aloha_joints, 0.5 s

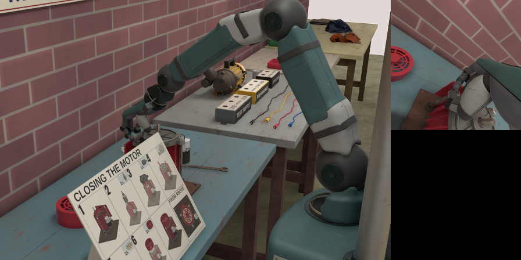R joints 3 23 103 15 0, 654 -17 184, 2 0 -100, 100 -6 3, 1, tips 20 34 107, 19 56 108, 7 45 70. Torso joints 569. Base. Camera -234 1032 720, 51 -79 -34, -83 -55 2
[0.056, 0.403, 1.805, 0.263, 0.001, 0.01, 0.020, 0.034, 0.107, 0.019, 0.056, 0.108, 0.007, 0.045, 0.070, 0.569, 0.000, 0.000, 0.000]

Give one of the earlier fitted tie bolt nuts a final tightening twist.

[0.063, 0.403, 1.806, 0.263, 0.000, 0.08, 0.016, 0.030, 0.106, 0.023, 0.062, 0.108, 0.007, 0.045, 0.069, 0.569, 0.000, 0.000, -0.004]
